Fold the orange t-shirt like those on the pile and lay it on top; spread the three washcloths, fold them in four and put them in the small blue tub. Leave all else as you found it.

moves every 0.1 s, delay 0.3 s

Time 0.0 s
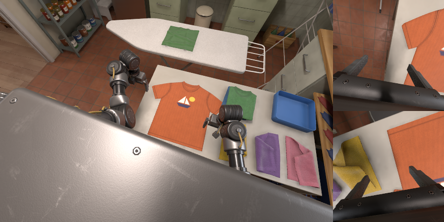C565 R562693310500600500407500537110e558644232 L453682374500600500593500463110e450634303

hold
B505500496
B518500487
B534499474
L503502504 B547499464
R504504505 L505503506 B552498461
R503502503 B550498463
B541499469
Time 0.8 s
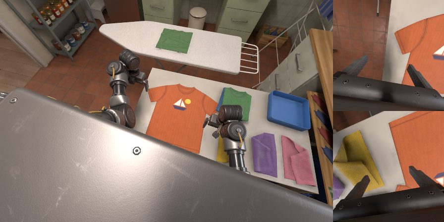C564 R562692311501600501407500537110e558644233 L454682375500600501593500463110e449635302

B526499481
L496497494 B510500492
R497498496
hold
hold
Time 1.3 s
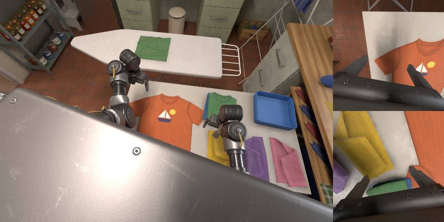C565 R561693309500600499407500537110e556643231 L453682374500600499593500463110e448634301

hold
hold
hold
hold
hold
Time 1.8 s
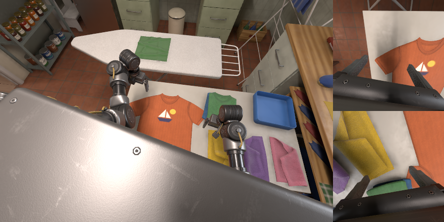C565 R561693310500600500407500537110e557644232 L453682374500600500593500463110e449634303

hold
R489502492500499500494 L515504499501499500494
R477504484501497500489 L530508497503497499489
R470504479501496500500 L537510495504497499500
R470504478501496500494 L536509495505496499485
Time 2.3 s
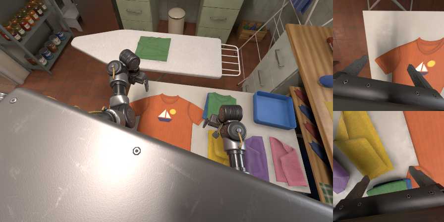C565 R561693310500600500407500537110e558644232 L454682374500600500593500464110e450634303

R470504479501497500500 L536509495504497499500
R471505480501497500495 L537511496504497498495
R471505481500497500500 L537511497504497498500
R470504480500497500494 L536510496504496498494
R471504479501497500500 L536509496504496499500
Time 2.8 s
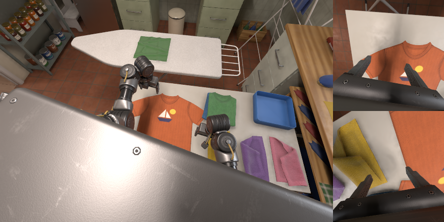C565 R546695299501600502405500531088e556645223 L472687372501600507595501469088e449636300

R471504479501496500495 L537510496504497499494
R471504480501496501500 L536509496504497498500
R471504480500497501494 L536509496504497498495
R470505480500497500500 L537509497504497498500
R470504480501496500495 L537510496504497499494
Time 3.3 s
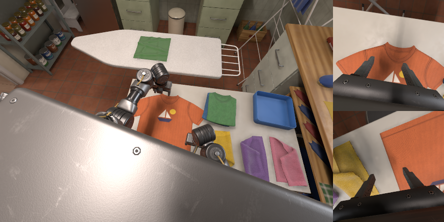C565 R531697289501600503403500525077e558646215 L491693370502599514597501475076e448636300

R471504480501496500500 L537510496504496499500
R471504480501497500494 L536509496504497498495
R471505479500497500500 L536509496504497498500
R473504480500497501500 L534509496504497499500
R482502488500498501500 L522505498503498499500
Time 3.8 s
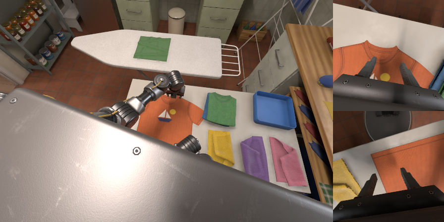C565 R516699279501600505402500519060e561646213 L510698368503598521598501481061e452634304

L508502499
R499500500
hold
hold
R500505500 L500504499
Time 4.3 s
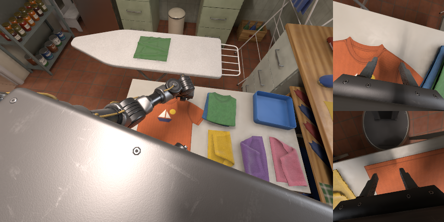C565 R507701273501600505401500516060e561646214 L521701366504597526599500485060e459631307

R500510499 L500509499
R500513499 L500513499
R500513499 L500512499
R500513499 L500512499
R500513499 L500512499
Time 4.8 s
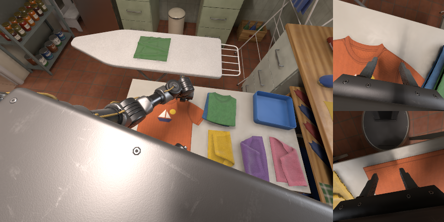C565 R507703272500600505401500516060e561646214 L521703366504597526599500485060e459630307

R500513499 L499512499
R500512499 L499511499
R500507499 L500507500
hold
hold
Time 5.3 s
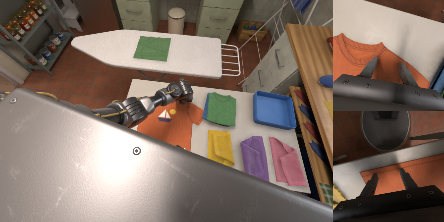C565 R507710272501600505401500516060e561646214 L521710366504597526599500485060e461630307

hold
R500502500 L500501499
R500503500 L500503499
R500504500 L500504500
R500503500 L500503500
L500502500
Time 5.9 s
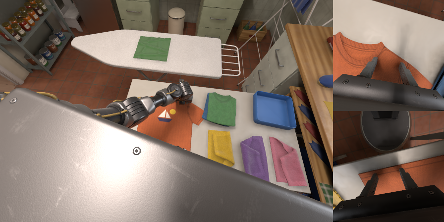C565 R507712272501600505401500516060e561646214 L521711366504597526599500485060e462629307

hold
hold
R500502500500500500494 L500502500500500500494
hold
hold
hold
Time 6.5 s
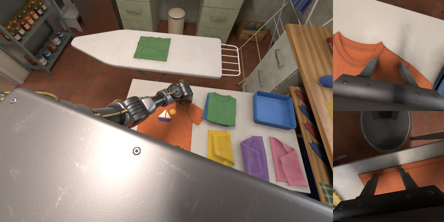C565 R507713272501600505401500516060e561646215 L521712366504597526599500485060e463629308

R500502500500500500494 L500502500499500500494
hold
hold
hold
R500502500500500500494 L499502500500500500494
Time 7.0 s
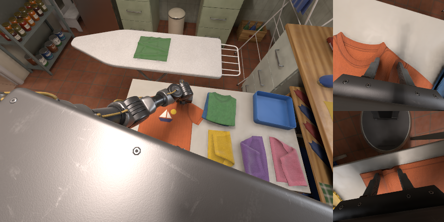C565 R507713272501600505401500516049e561646215 L521712366504597525599500485049e463629308

hold
hold
hold
R500502500500500500494 L499502500500500500494
hold
hold
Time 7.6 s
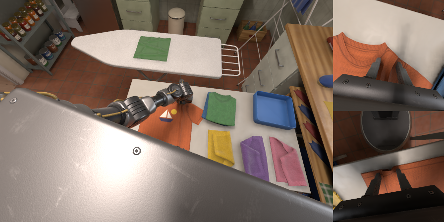C565 R507713272501600505401500516043e561646215 L521712366504597525599500484043e463629308

hold
R500502500500500500494 L500502499500500500494
hold
hold
L499502500
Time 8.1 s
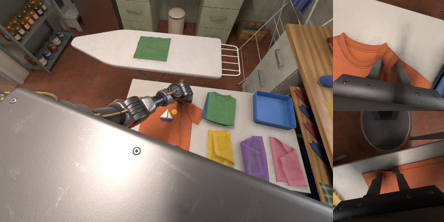C565 R507713272501600505401500516032e561646215 L521712366504597526599500484032e463629308

R500502500500500500494 L499502500500500500494
hold
hold
hold
R500502500500500500494 L499502500499500500494
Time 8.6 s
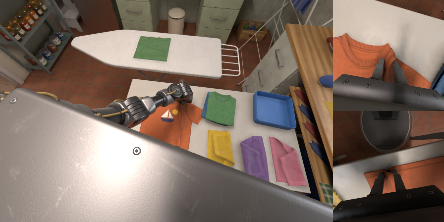C565 R506713272501600505401500516026e561646215 L521712366504596526599500484026e463629308

hold
hold
hold
R500502500500500500494 L500502500500500500494
hold
hold
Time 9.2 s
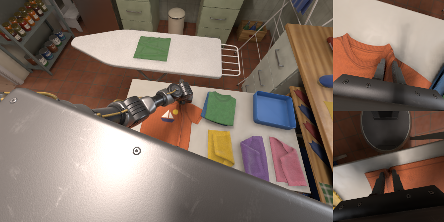C565 R506713272501600505401500516020e561646215 L521712366504597525599500484020e463629308

hold
R500502500500500500493 L499502500500500500493
R500502499500500500493 L499502500500500500493
hold
hold
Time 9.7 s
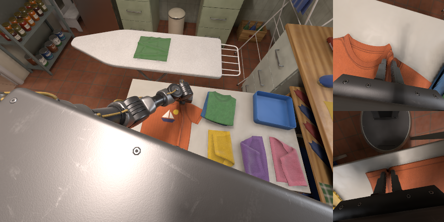C565 R506713272501600505401500516009e561646215 L521712366504597525599500484009e463629308

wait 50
R500501500 L499501500
R500499500 L498499500
R499496500 L498496500e495500502
R497492500 L497492500
R496488500 L496488501
R495486500 L495486501
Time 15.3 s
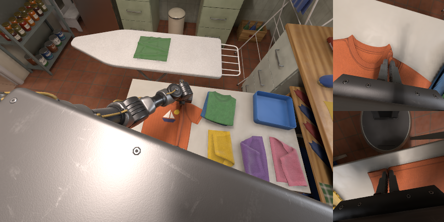C565 R506712272501600505401500516006e561646215 L521712366504597525599500484007e463629307

R496488500 L496487501
R498493500
hold
R500500500 L500500500
hold
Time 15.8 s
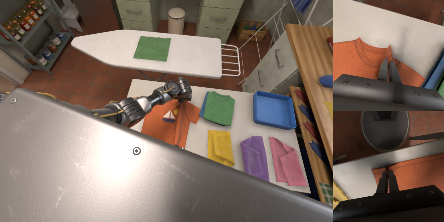C565 R505707272501600505401500516006e560646216 L519706366505597525599500484007e458631307

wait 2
R500504500500500500514
R500507500500500500534
hold
R500501500500500501537
R501496500
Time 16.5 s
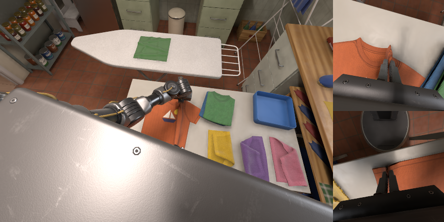C565 R505707272501600505401500516006e560646216 L519706366504597525599500484007e458631307

R502490500500500500513
R505481501
R507476501500500500503
R508476501
R509480501
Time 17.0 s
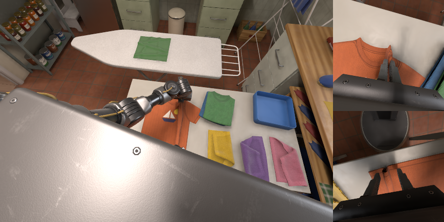C565 R505706272500600505401500516047e560646215 L519706366504597525599500484007e458631307

R512485504501500499500
R515490507
R520492513502501499500
R524492517502502500500
R530492521502502499500
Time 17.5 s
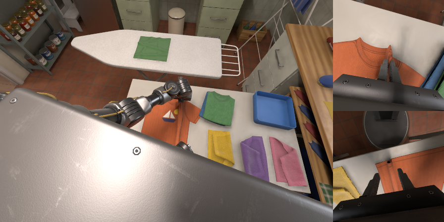C565 R509695273500600506401500516050e562646213 L519706366504597525599500484007e458631307

R534493524502501499500
R537494527502501499500
R538494529502501500500
R540494532503501499500
R541495534503501499500
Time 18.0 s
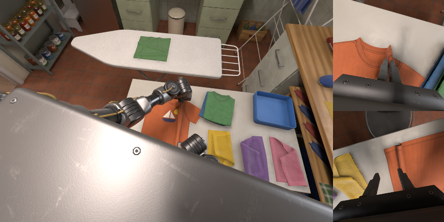C565 R523691282502600509402500518050e565645213 L519706366504597525599500484007e458631307

R542495535
R540496535502501499500
R540497535503501499500
R538497534503501499500
R536498532502502499500
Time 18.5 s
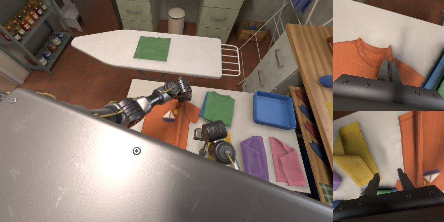C565 R544688298502599512402500519050e561646217 L519706366504597525599500484007e458631307

R532499531502502499500
R530501531502502499500
R530504532502502499500
R530508533502503499500
R530511534502503500500
